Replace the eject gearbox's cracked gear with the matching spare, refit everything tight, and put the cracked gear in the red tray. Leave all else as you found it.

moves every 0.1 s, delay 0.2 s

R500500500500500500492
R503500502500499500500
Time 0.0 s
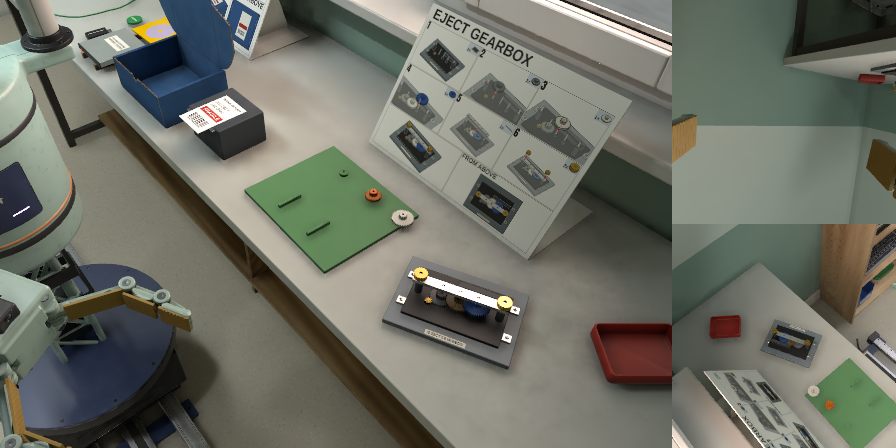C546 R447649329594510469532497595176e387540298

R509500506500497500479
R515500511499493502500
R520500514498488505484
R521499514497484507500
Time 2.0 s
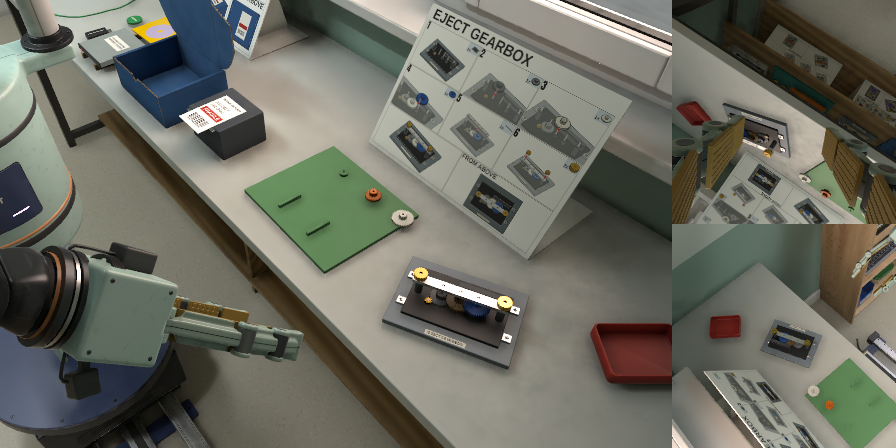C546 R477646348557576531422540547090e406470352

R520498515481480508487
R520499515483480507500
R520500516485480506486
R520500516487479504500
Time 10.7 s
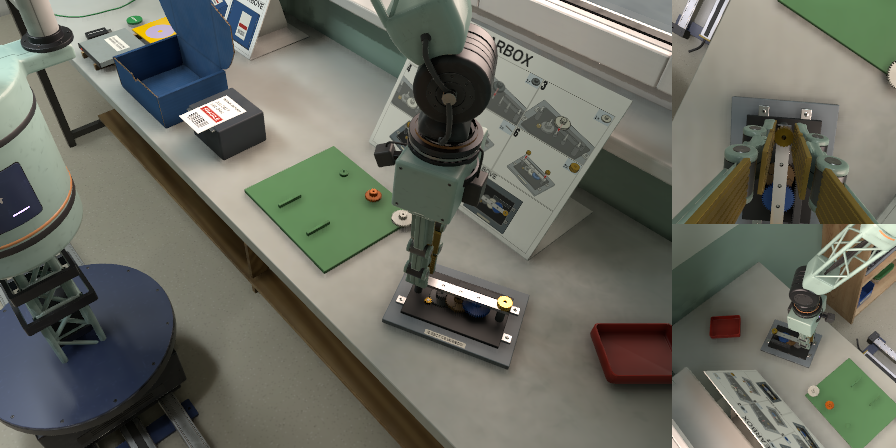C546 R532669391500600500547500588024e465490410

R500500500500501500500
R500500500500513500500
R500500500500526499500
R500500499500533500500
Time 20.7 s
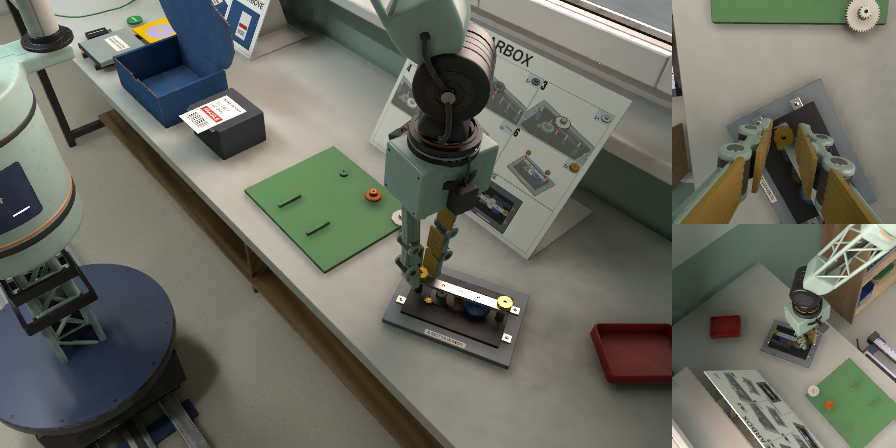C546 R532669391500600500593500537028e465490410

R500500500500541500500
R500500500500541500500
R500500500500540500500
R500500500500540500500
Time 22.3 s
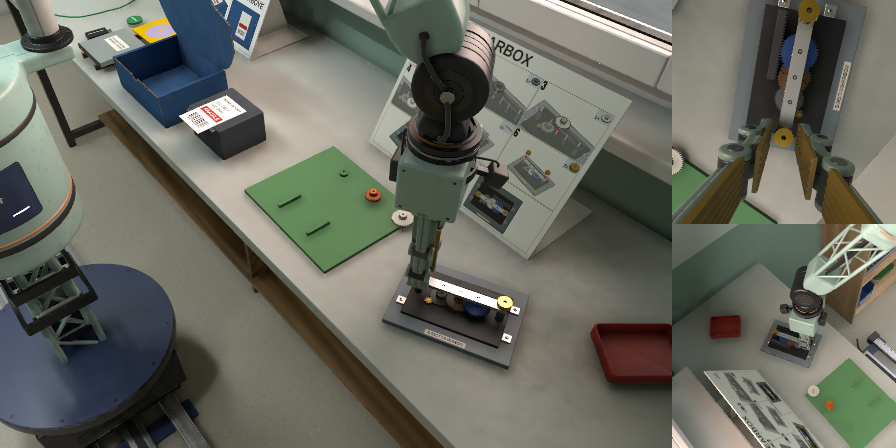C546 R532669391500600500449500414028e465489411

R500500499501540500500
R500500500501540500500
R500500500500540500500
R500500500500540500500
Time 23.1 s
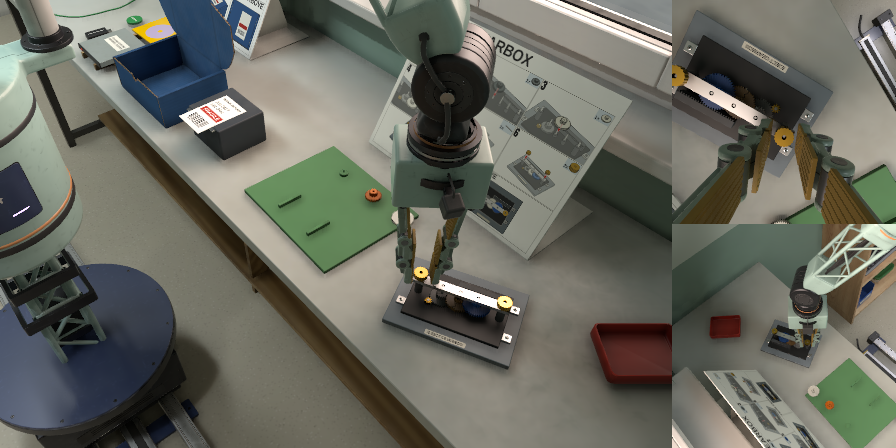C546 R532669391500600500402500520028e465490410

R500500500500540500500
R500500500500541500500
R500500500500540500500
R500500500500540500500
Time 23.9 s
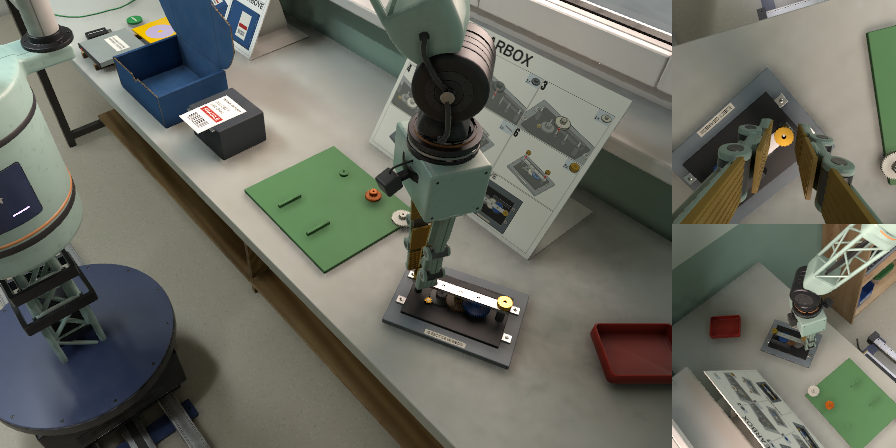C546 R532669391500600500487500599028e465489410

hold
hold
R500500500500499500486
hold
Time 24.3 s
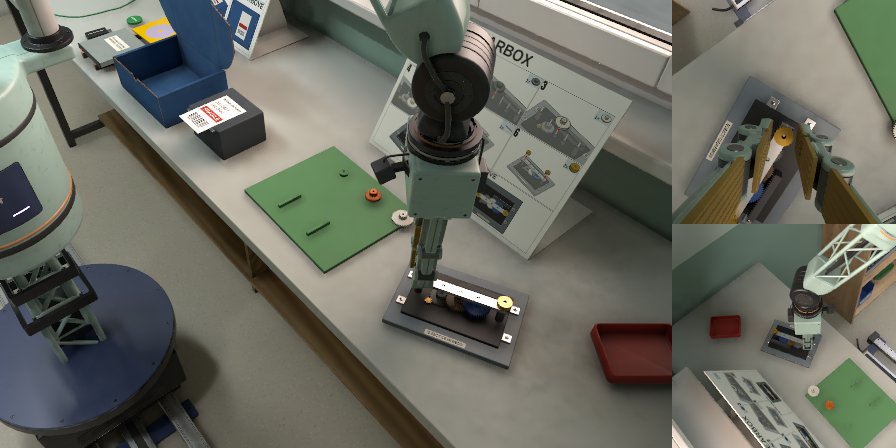C546 R532669391500600500503500600028e465489410

R500500500500500500500
hold
R500500500500494500500
R500500500500478500493
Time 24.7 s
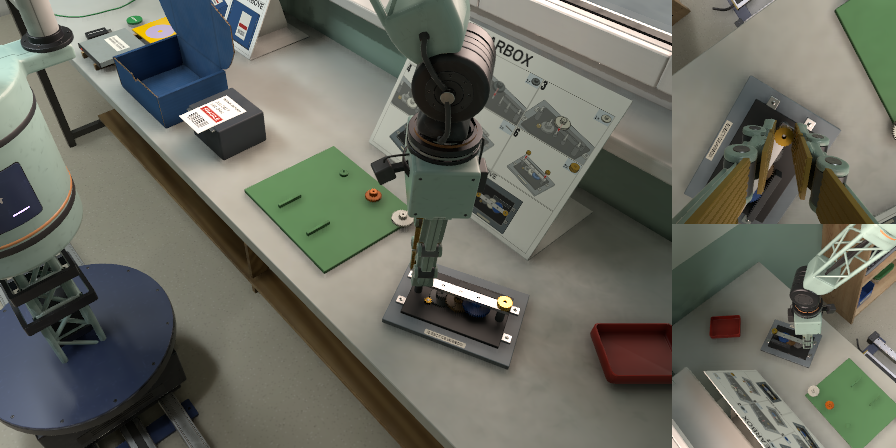C546 R532669391500600500503500600020e465489410

R500500500500464500504
R500500500500460500500
R500500500500460500500
R500500500500460500500
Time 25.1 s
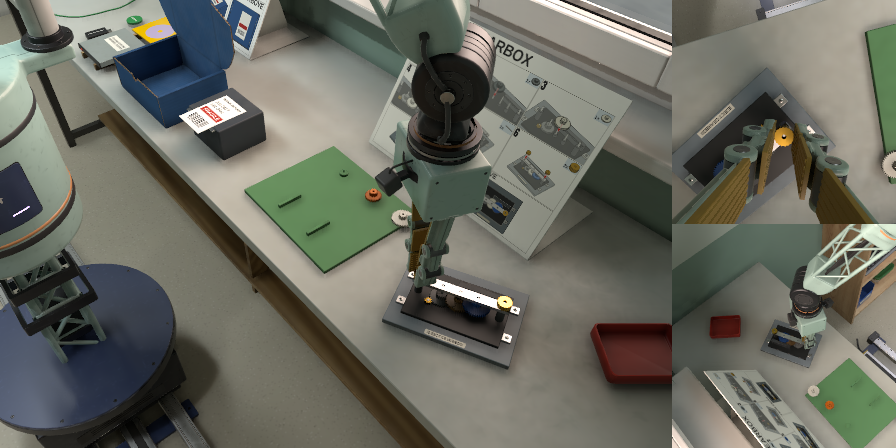C546 R532669391500600500458500591020e465489410

R500500500500459500500
R500500500500459500500
R500500500500460500500
R500500500500460500500
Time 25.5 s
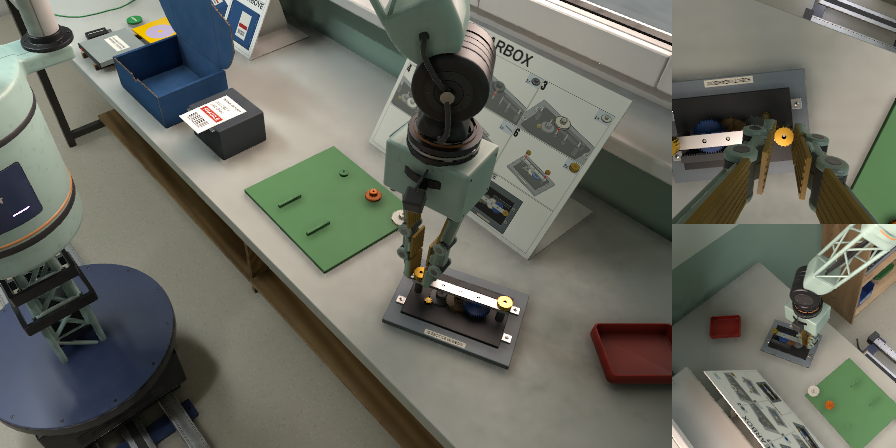C546 R532669391500600500413500549020e465489410

R500500500500460500500
R500500500500460500500
R500500500500460500500
R500500500500459500500
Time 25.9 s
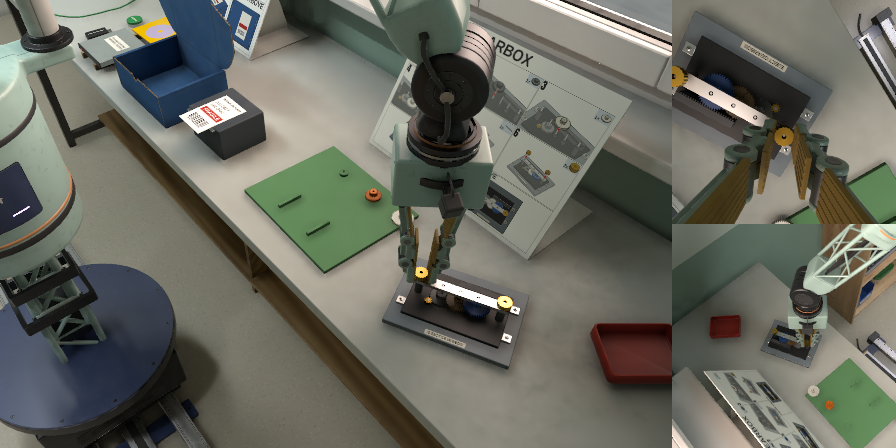C546 R532669391500600500400500490020e465489410

R500500500500460500500
R500500500500460500500
R500500500500460500500
R500500500500460500500
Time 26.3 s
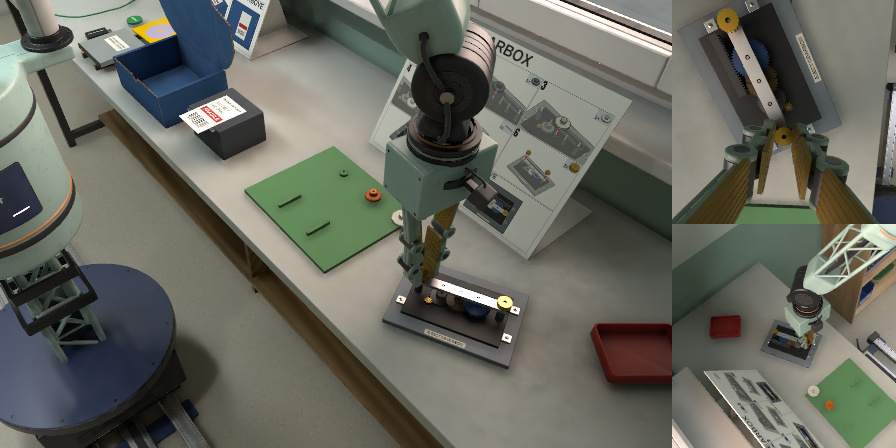C546 R532669391500600500425500434020e465489410

R500500500500460500500
R500500500500460500500
R500500500500460500500
R500500500500460500500
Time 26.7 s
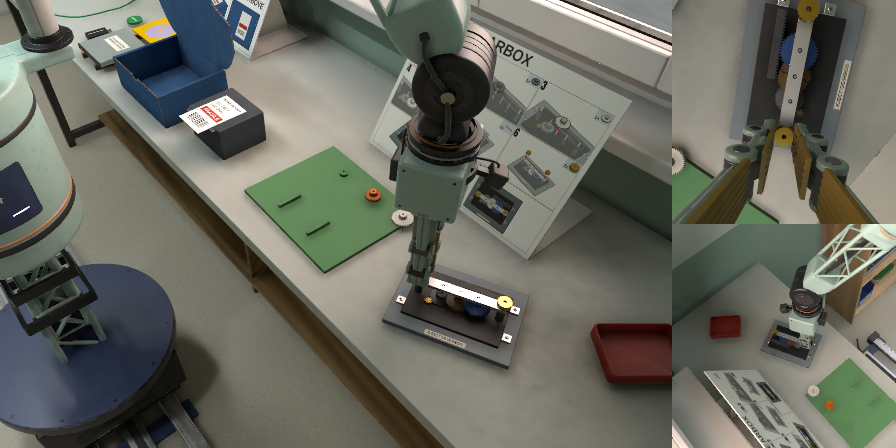C546 R532669391500600500477500403020e465490410

R500500500500459500500
R500500500500459499500
R500500500500460499500
R500500500500460500500
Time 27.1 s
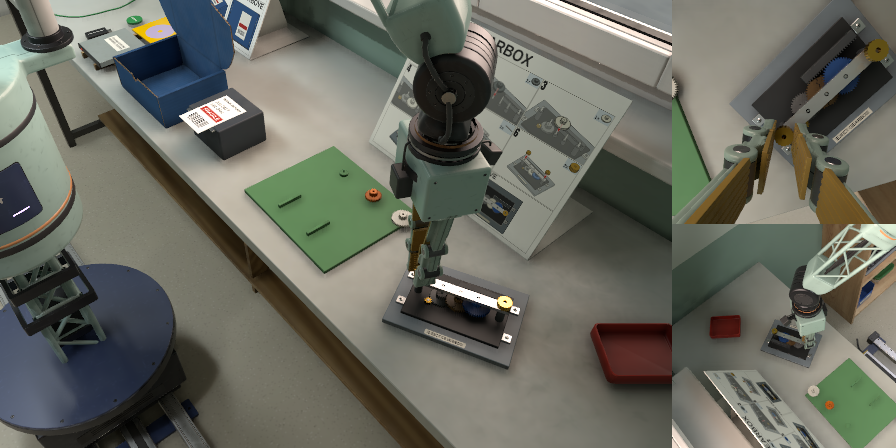C546 R532669391500600500538500408020e465489410

R500500500499460501500
R500500500499460500500
R500500500500460499500
R500500500501460499500
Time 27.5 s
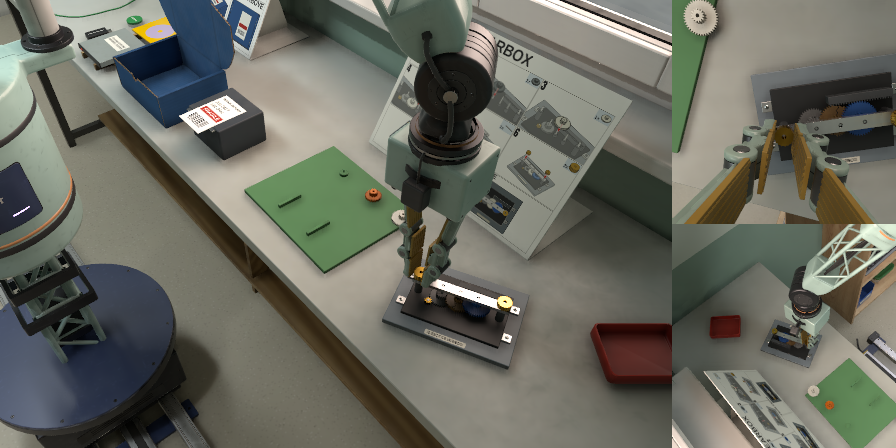C546 R532669391500600499585500447020e465490411

R500500500500460500500
R500500500499459500500
R500500500499459500500
R500500501500460500500
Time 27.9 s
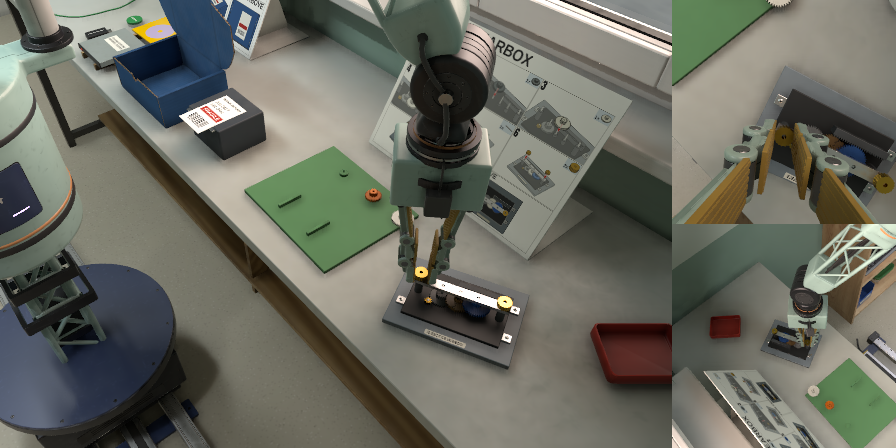C546 R532669391500600500600500506020e465489410

R500500501501460500500
R500500500500460500500
R500500500500460500500
R500500500500460500500
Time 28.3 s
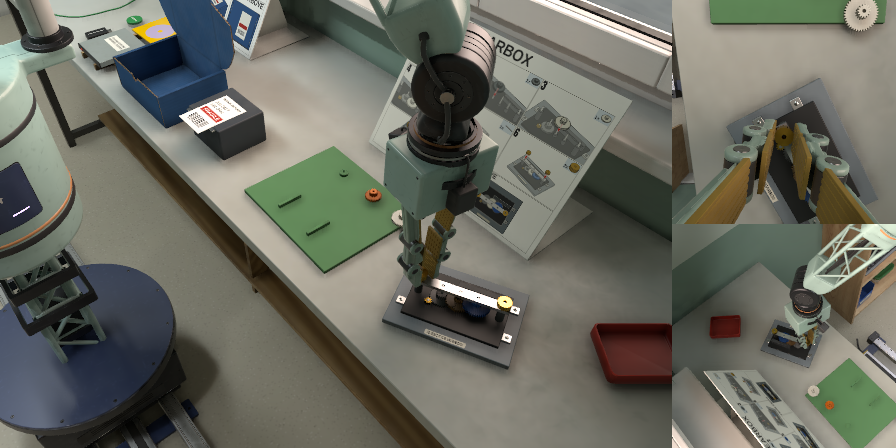C546 R532669391500600500578500562020e465489410

R500500500500474500500
R500500500500490500500
hold
hold
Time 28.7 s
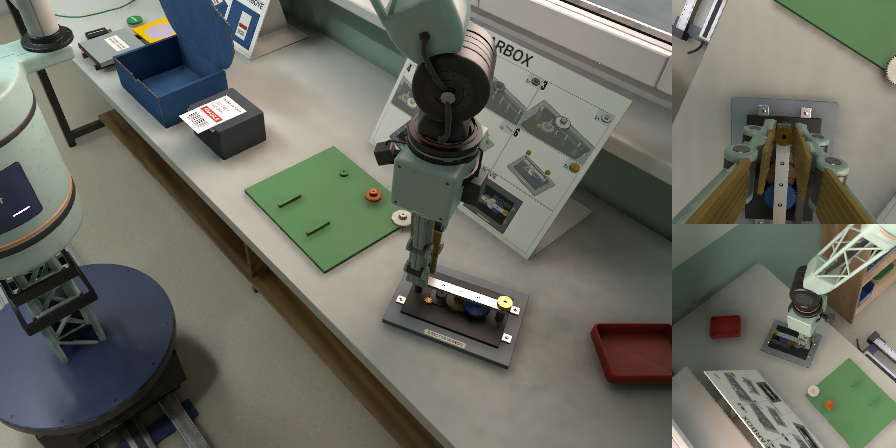C546 R532669391500600500548500588020e465489410

R500500500500500500510
R500500500500500500508
hold
hold
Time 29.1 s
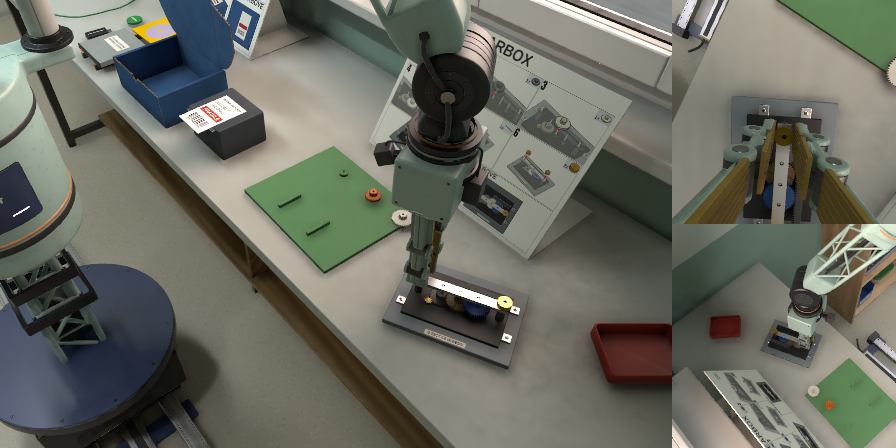C546 R532669391500600500548500588031e465489410

R500500500500501500500
R500500500500514500500
R500500500500530500500
R500500500500539500500
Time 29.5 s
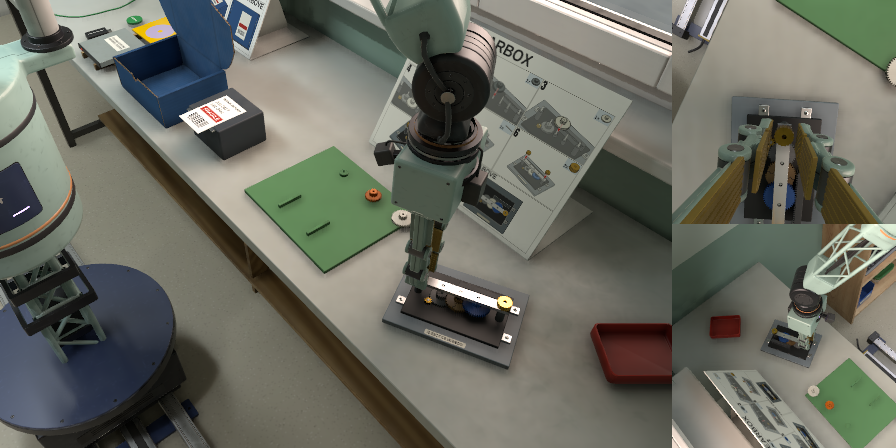C546 R532669391500600500555500583028e465489410

R500500500500541500500
R500500500500541500500
R500500500500541500500
R500500500500540500500
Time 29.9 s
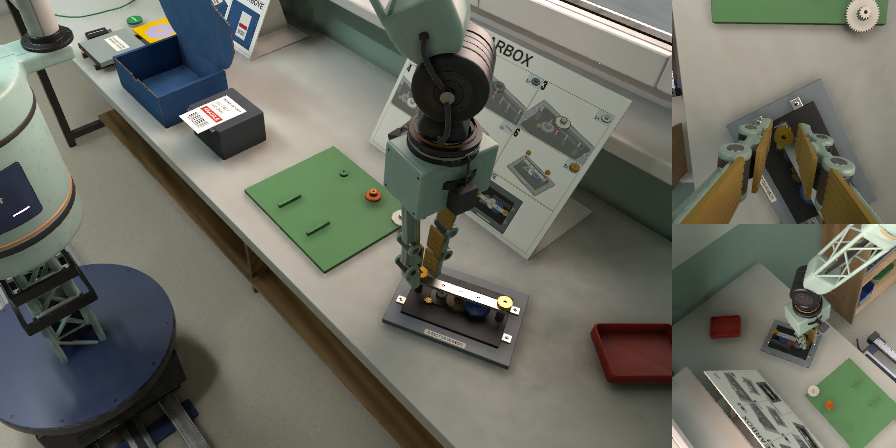C546 R532669391500600500593500537028e465489410

R500500500500540500500
R500500500500540500500
R500500500500540500500
R500500501500540501500
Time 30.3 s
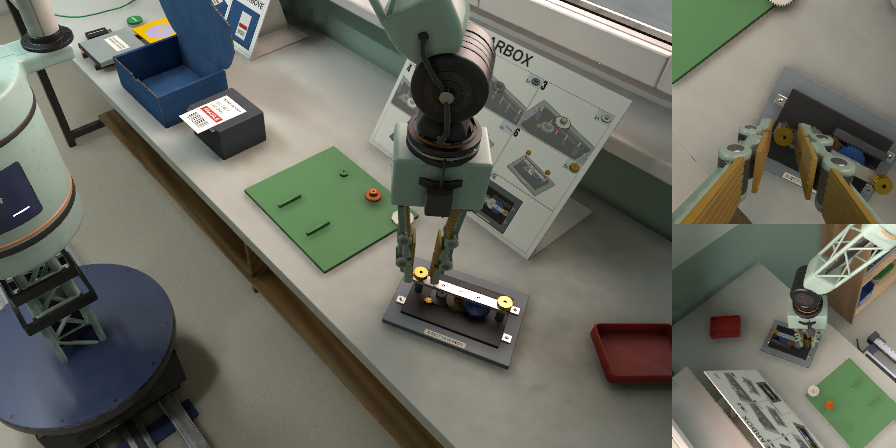C546 R532669391500600500597500476028e465489410

R500500501500540501500
R500500500500540500500
R500500499500540500500
R500500500500540500500
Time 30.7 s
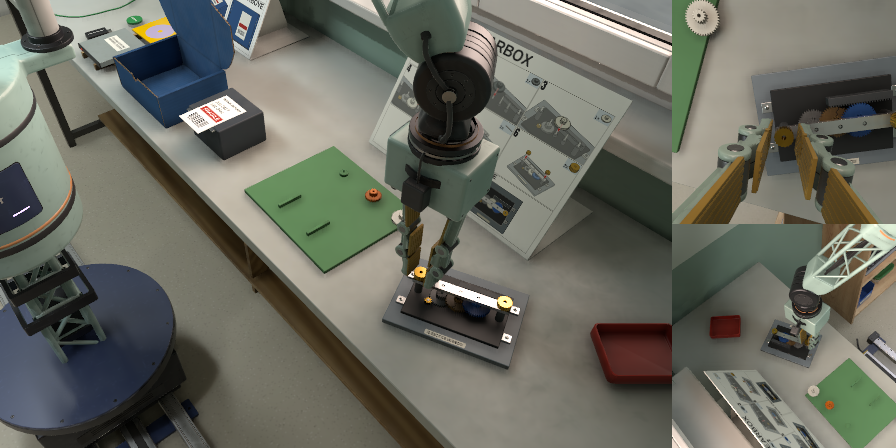C546 R532669391500600500565500424028e465489410

R500501500500541500500
R500500500500541500500
R500500500500540500500
R500500500500540500500
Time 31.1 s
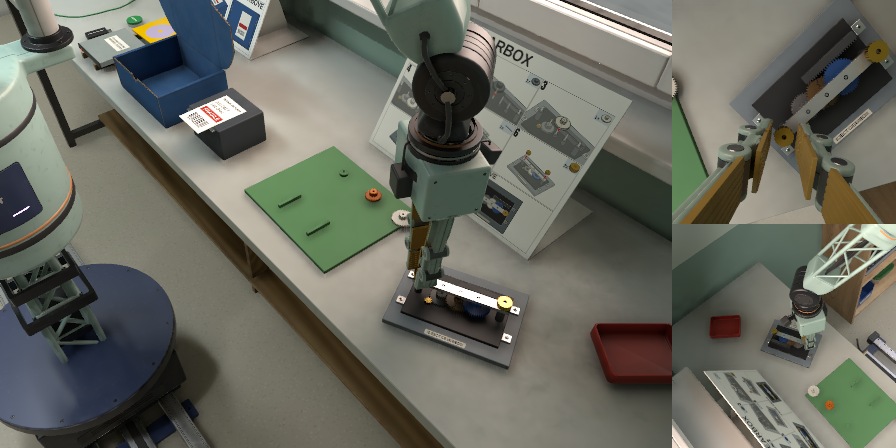C546 R532669391500600500508500400028e465489410

R500500500500540500500
R500500500500540500500
R500500500500540500500
R500500500500540500500
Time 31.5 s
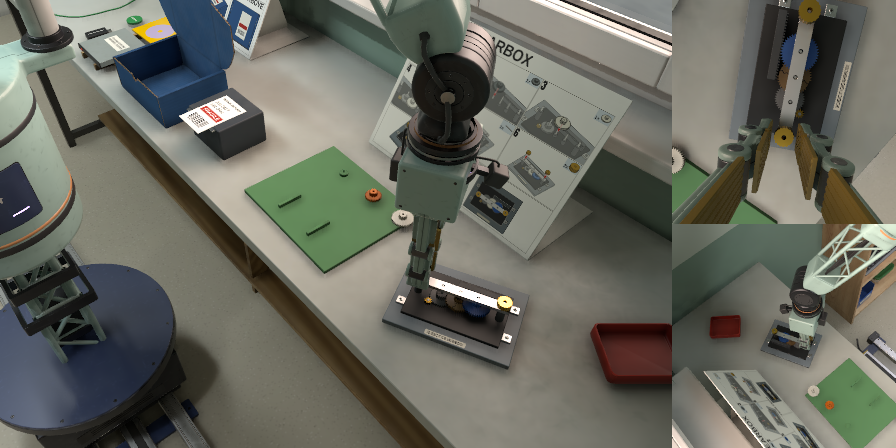C546 R532669391500600500449500414028e465489410

R500500500500540500500
R500500500500540500500
R500500500500540500500
R500500500500541500500
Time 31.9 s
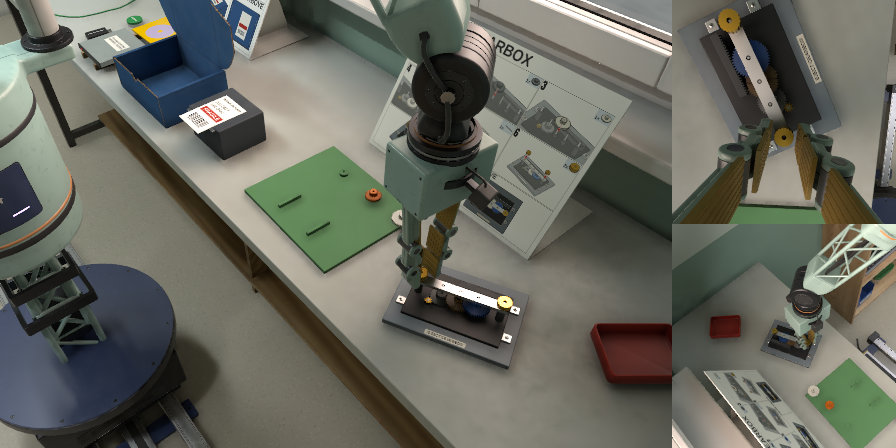C546 R532669391500600500409500459028e465489410

R500500500500540500500
R500500500500540500500
R500500500500540500500
R500500500500540500500
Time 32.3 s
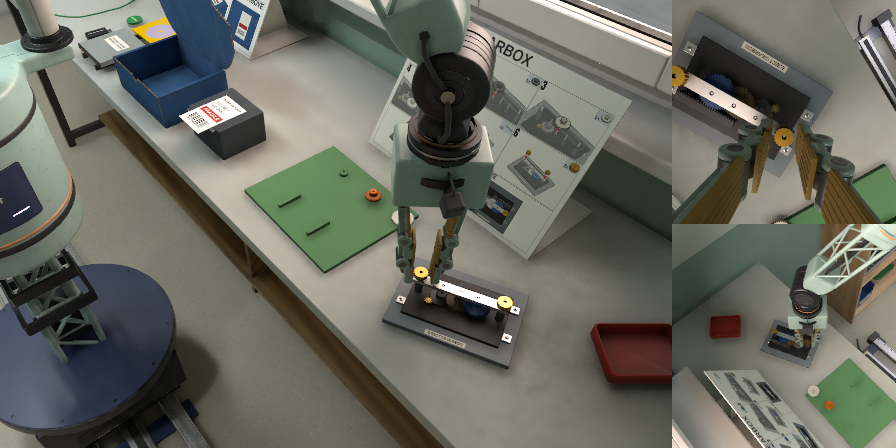C546 R532669391500600500402500520028e465489410

R500500500500540500500
R500500500500540500500
R500500500500541500500
R500500500500540500500
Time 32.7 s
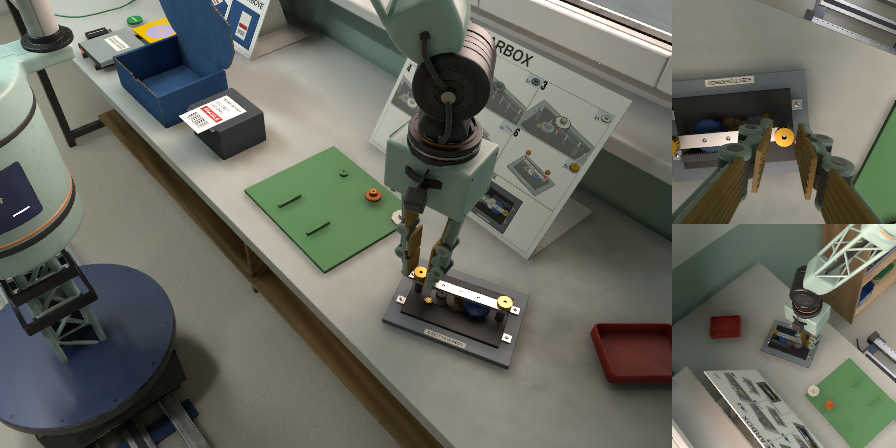C546 R532669391500600500438500578028e465489410

R500500500500540500500
R500500500500540500500
R500500500500534500500
R500500500500518500500
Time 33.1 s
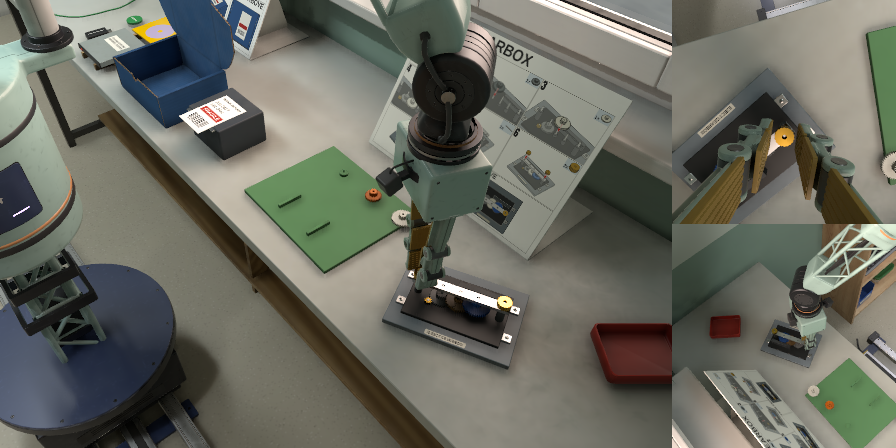C546 R532669391500600500487500599028e465489410

hold
hold
R500500501500499500486
hold
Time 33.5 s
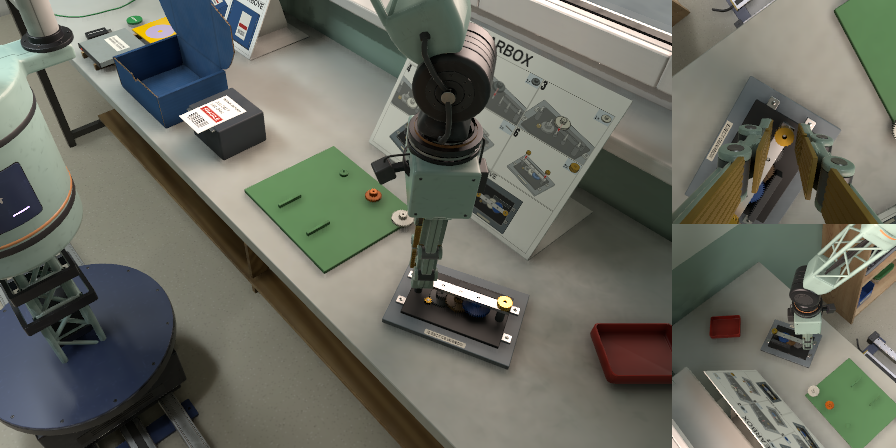C546 R532669391500600500503500600028e465489410

R500500500
hold
hold
R500500500500500500493
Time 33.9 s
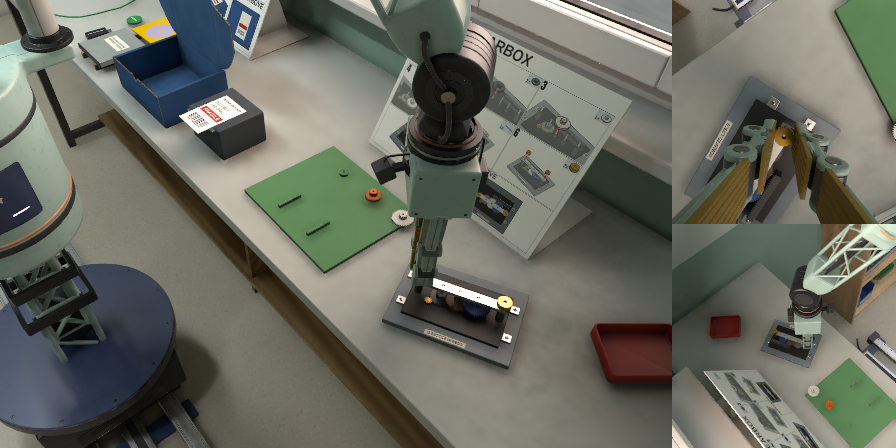C546 R532669391500600500503500600020e465489410

R500500500500494500504
R500500500500478500500
R500500500500465500500
R500500500500460500500
R500500500500460500500
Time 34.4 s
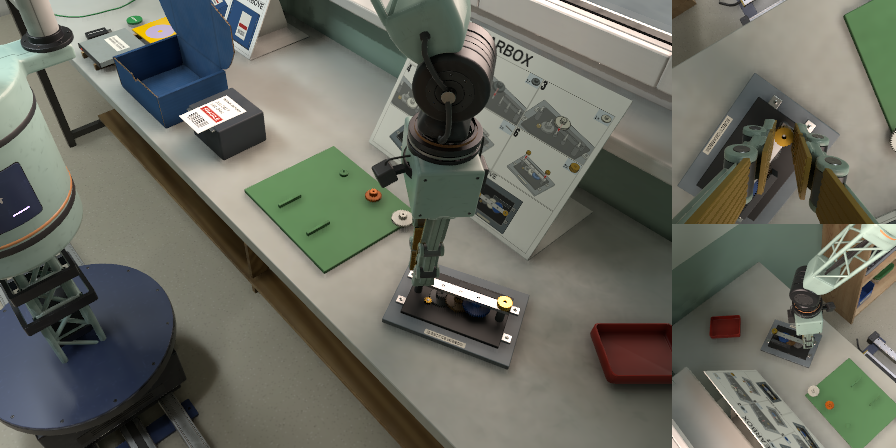C546 R532669391500600500480500598020e465489410

R500500500500460500500
R500500500500459500500
R500500500500460500500
R500500500500460500500
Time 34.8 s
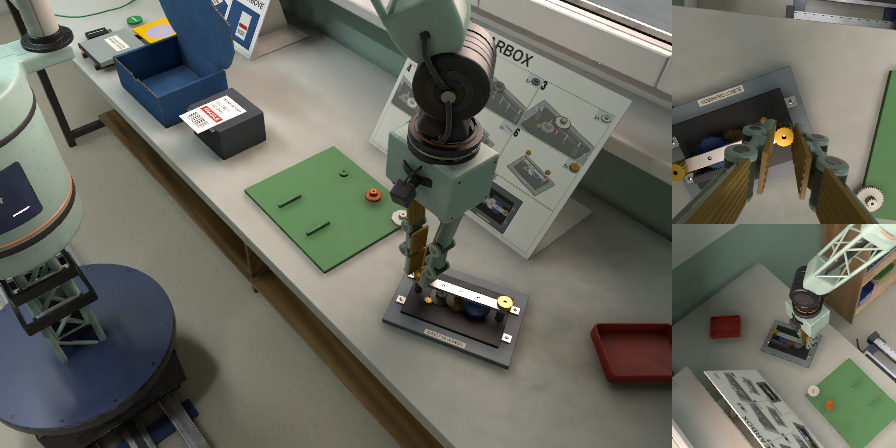C546 R532669391500600500427500568020e465489410

R500500500500460500500
R500500500500460500500
R500500500500460500500
R500500500500460500500
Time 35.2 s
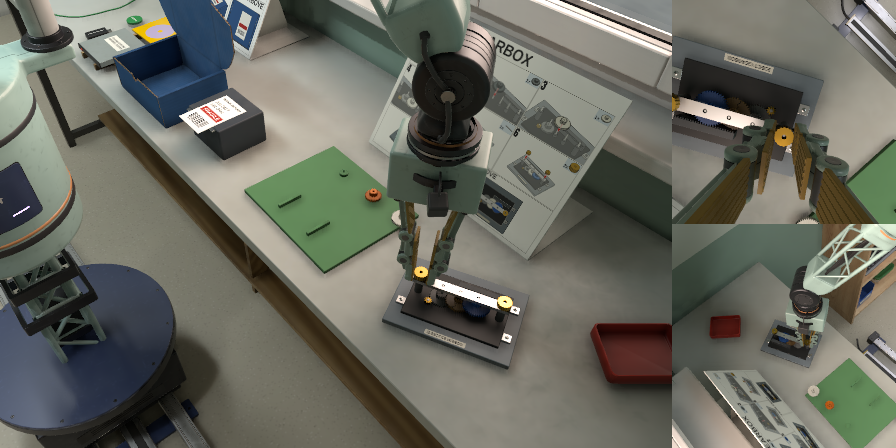C546 R532669391500600500401500513020e465489411

R500500500500459500500
R500500500500460500500
R500500500500460500500
R500500500500460500500
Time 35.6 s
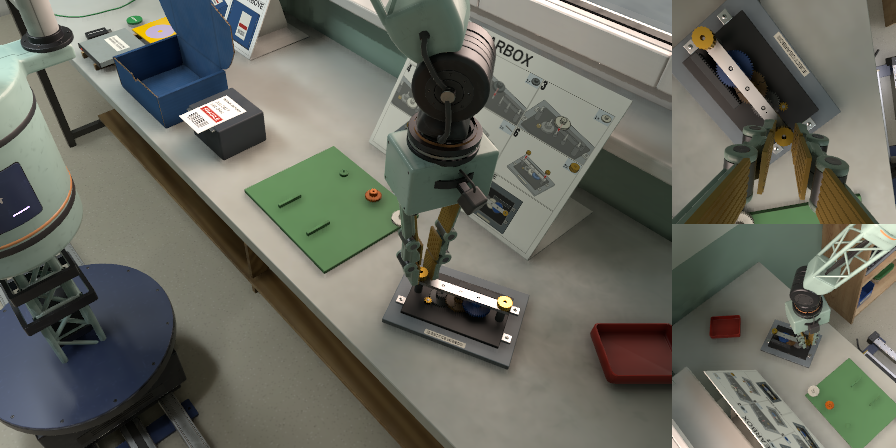C546 R532669391500600500412500453020e465489410

R500500500500460500500
R500500500500460500500
R500500500500459500500
R500500500500459500500
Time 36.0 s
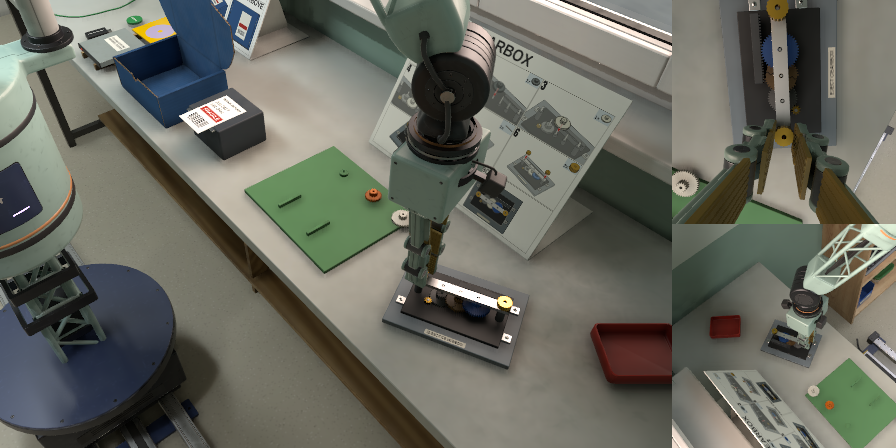C546 R532669391500600500455500411020e465489410

R500500500500460500500
R500500500500460500500
R500500500500460500500
R500500500500460500500
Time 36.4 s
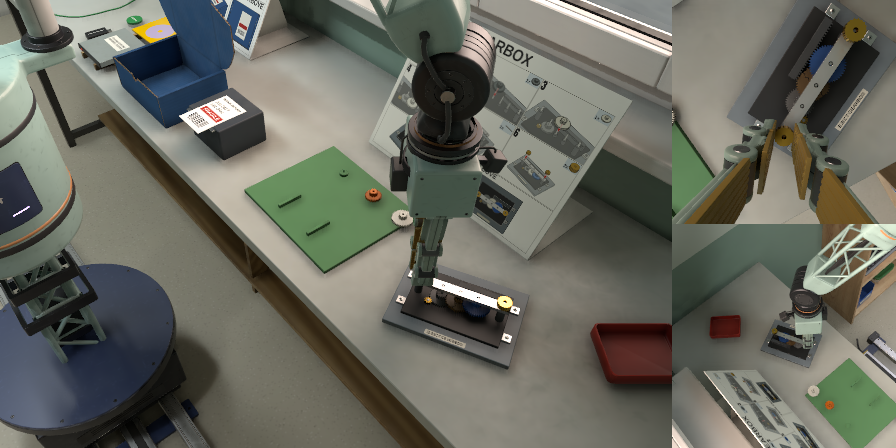C546 R532669391500600500515500401020e465489410

R500500500500459500500
R500500500500460500500
R500500500500460500500
R500500500500460500500
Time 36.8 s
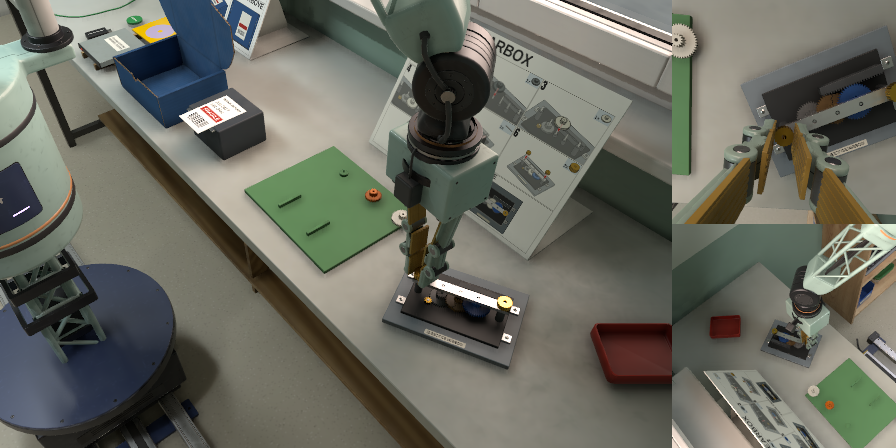C546 R532669391500600500570500429020e465489410

R500500500500460500500
R500500500500460500500
R500500500500459500500
R500500500500459500500
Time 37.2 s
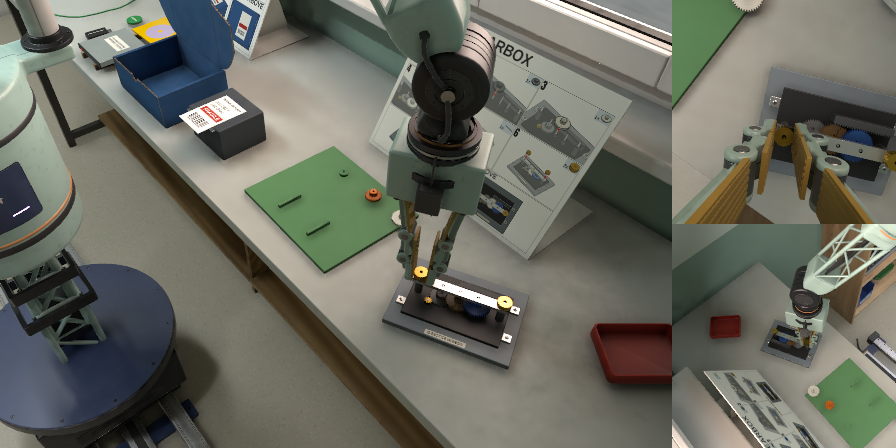C546 R532669391500600500598500482020e465489411

R500500500500460500500
R500500500500460500500
R500500500500460500500
R500500500500460500500
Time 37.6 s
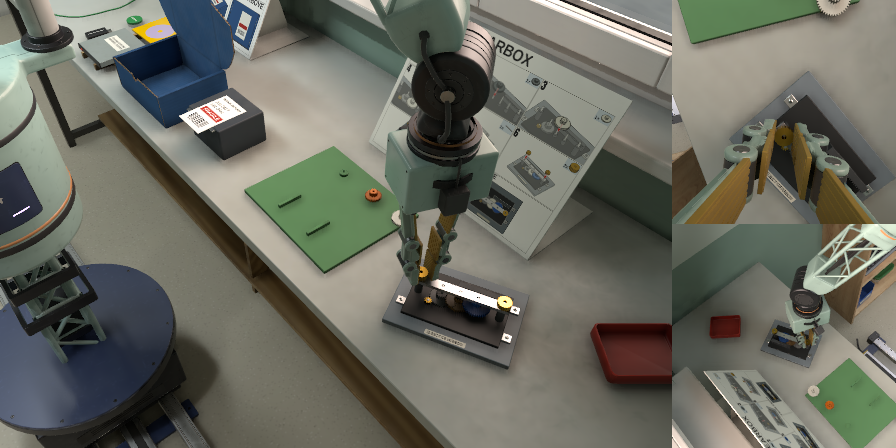C546 R532669391500600500590500543020e465489410

R500500500500461500500
R500500500500474500500
R500500500500490500500
hold
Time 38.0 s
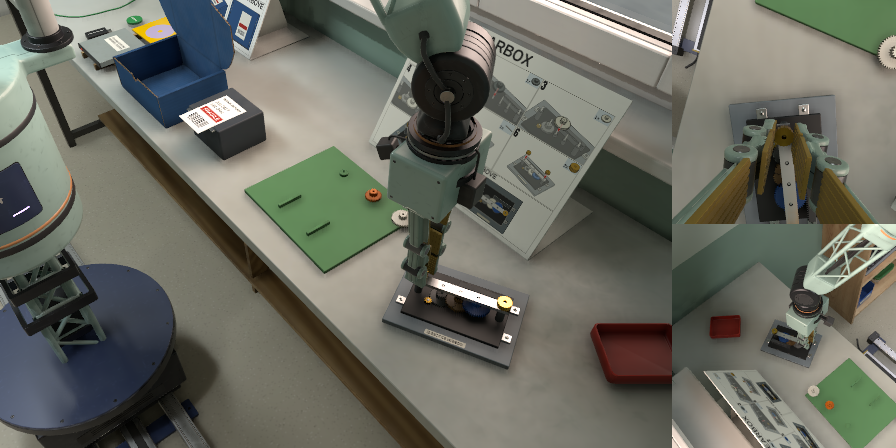C546 R532669391500600500552500586020e465489410

hold
R500500500500500500510
R500500500500500500508
hold
hold
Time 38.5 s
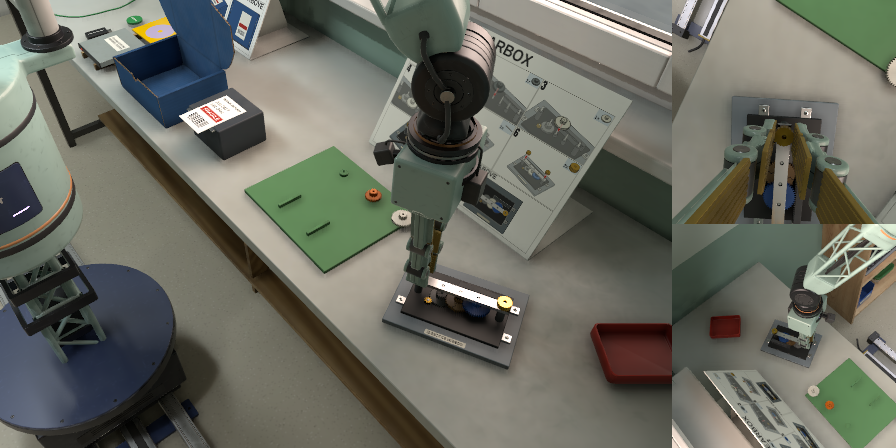C546 R532669391500600500548500588020e465489410

hold
hold
R500500500500506500500
R500500500500522500500
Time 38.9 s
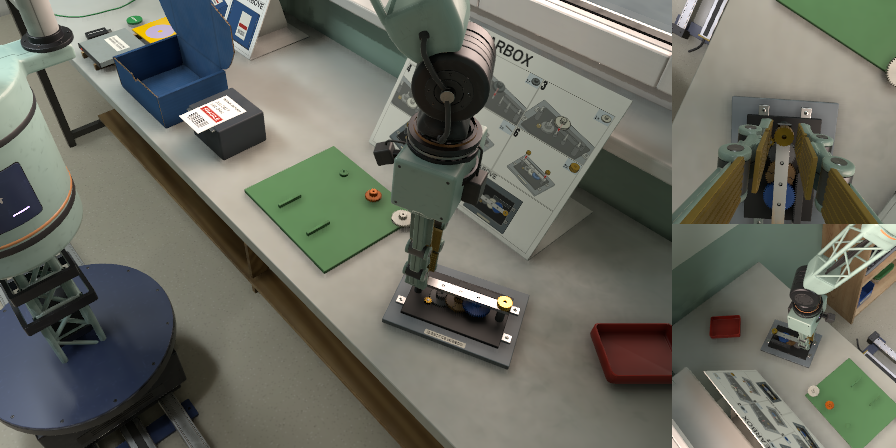C546 R532669391500600500548500588028e465489410

R500500500500536500500
R500500500500541500500
R500500500500541500500
R500500500500540500500
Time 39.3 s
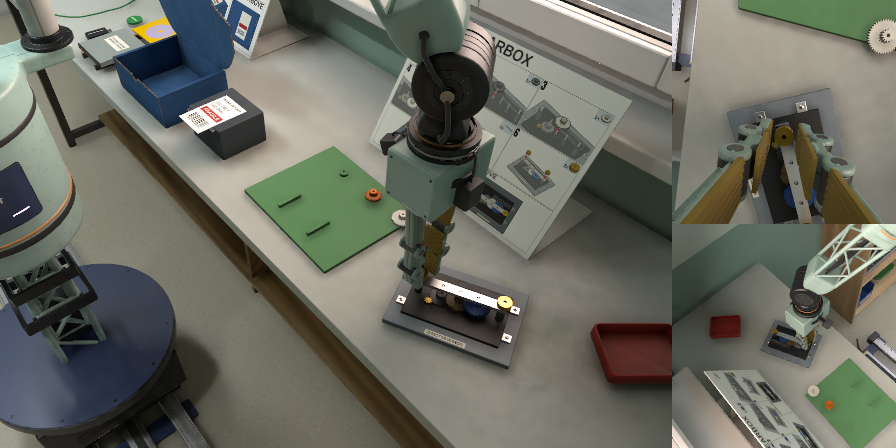C546 R532669391500600500582500557028e465489410

R500500500500540500500
R500500500500540500500
R500500500500541500500
R500500500500541500500
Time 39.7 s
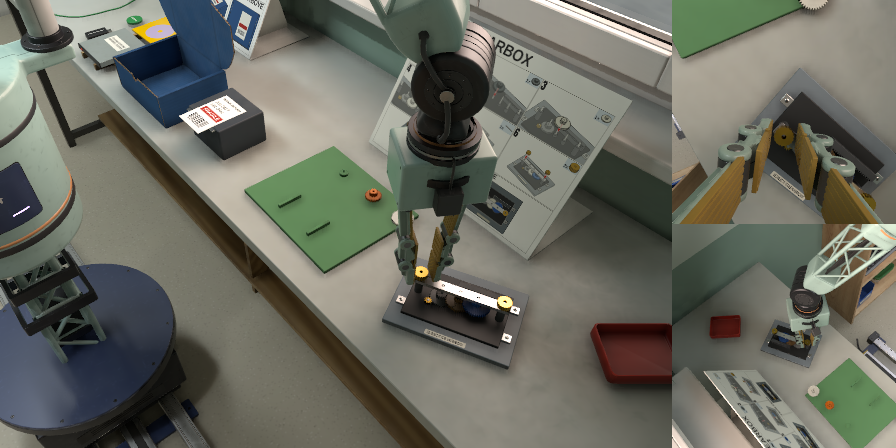C546 R532669391500600500600500499028e465489410

R500500500500540500500
R500500500500540500500
R500500500500540500500
R500500500500540500500
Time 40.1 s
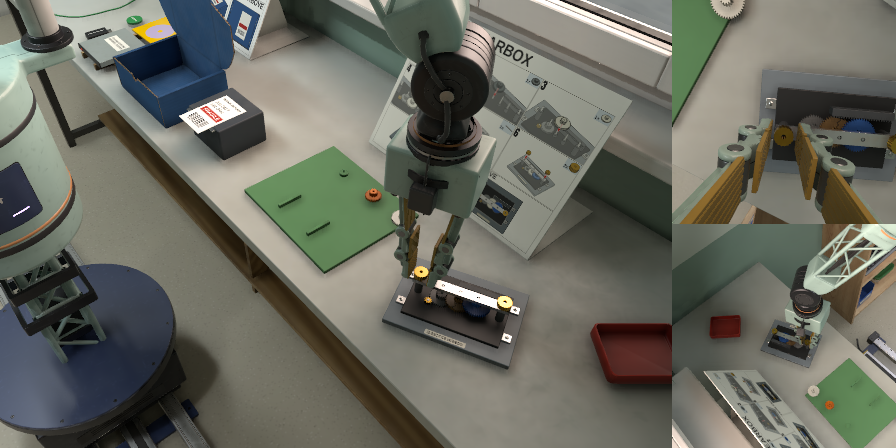C546 R532669391500600500580500440028e465489410

R500500500500541500500
R500500501500541500500
R500500501501540500500
R500500500501540500500
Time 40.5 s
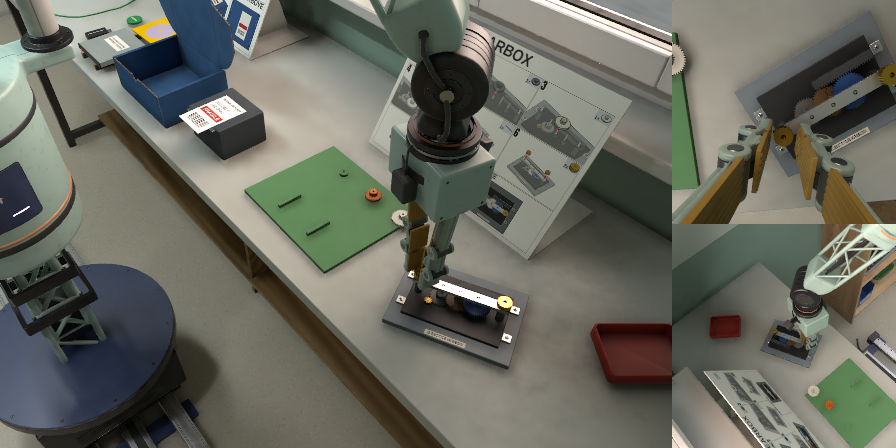C546 R532669391500600500530500405028e465489411

R500500499500540500500
R500500500500540501500
R500500500500541500500
R500500500500541500500
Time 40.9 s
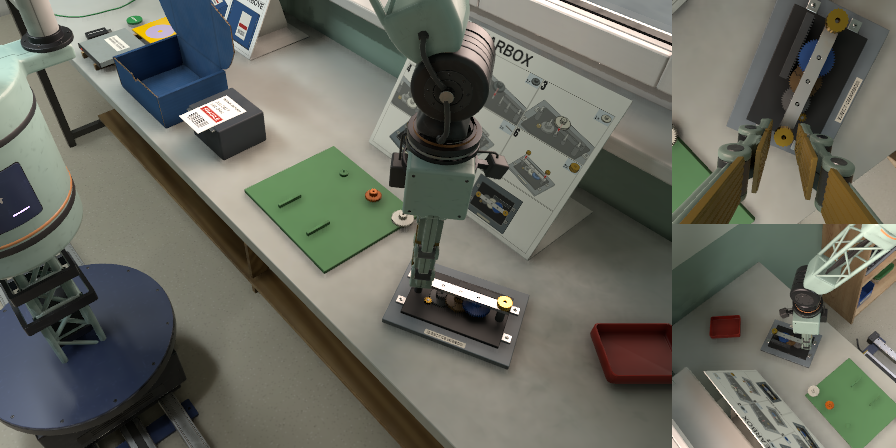C546 R532668391500600500470500405028e465489410

R500500500500540500500
R500500500500540500500
R500500500500540500500
R500500500500540500500
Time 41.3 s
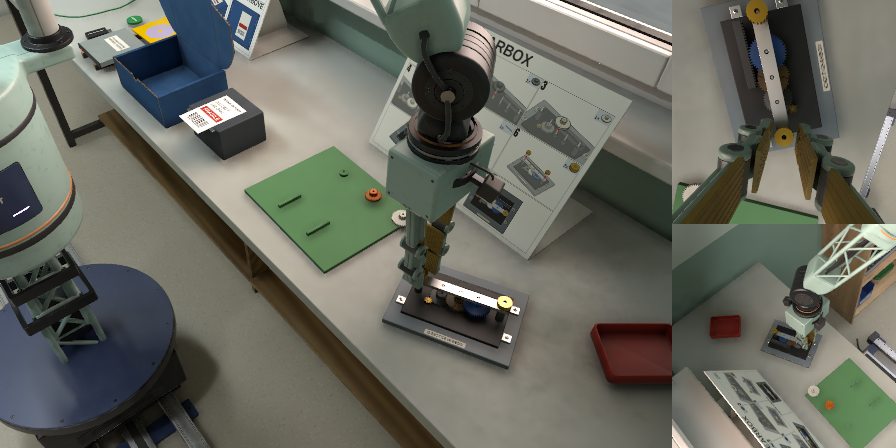C546 R532669391500600500420500440028e465489410

R500500500500541500500
R500500500500540500500
R500500500500540500500
R500501500500541500500
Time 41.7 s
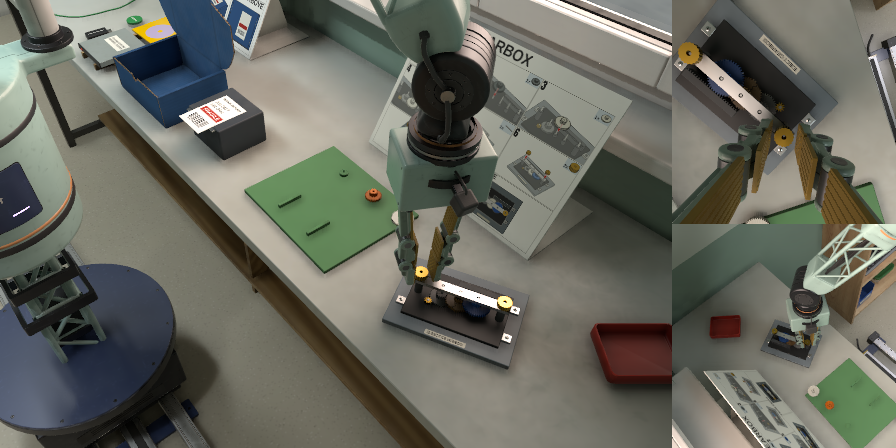C546 R532668391500600500400500498028e465489410

R500500500500540500500
R500500500500540500500
R500500500500540500500
R500500500500541500500
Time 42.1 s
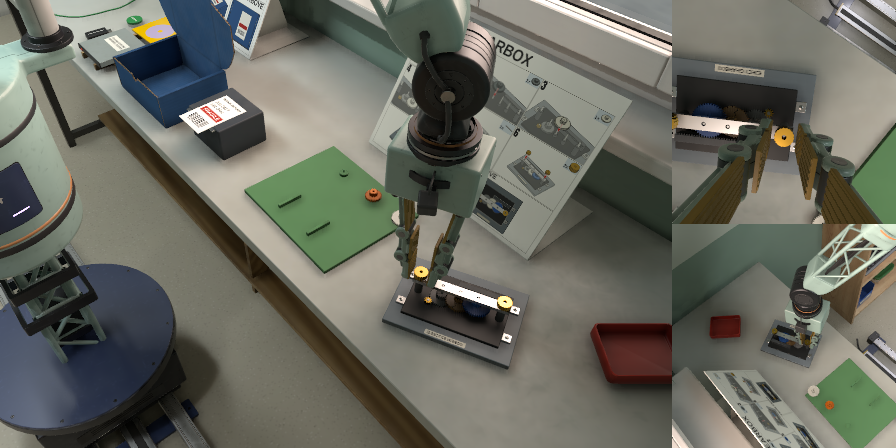C546 R532669391500600500418500557028e465489410

R500500500500541500500
R500500500500540500500
R500500500500540500500
R500500500500539500500
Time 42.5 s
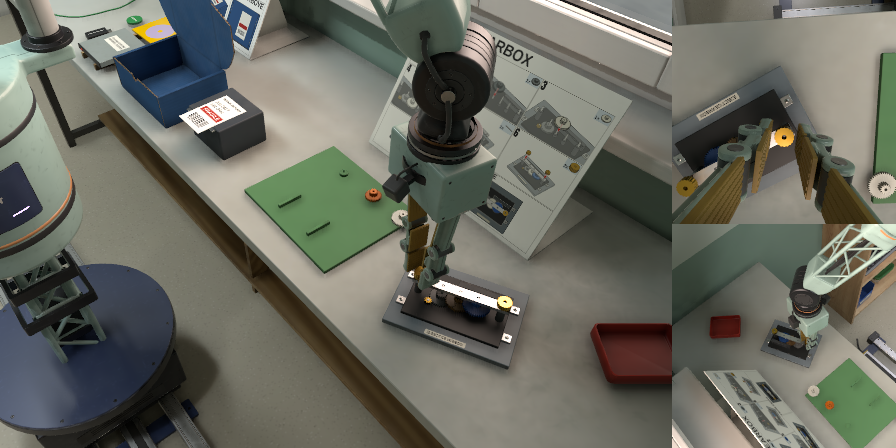C546 R532669391500600500466500594028e465489410

R500500500500526500500
R500500500500510500500
hold
R500500500500500500486
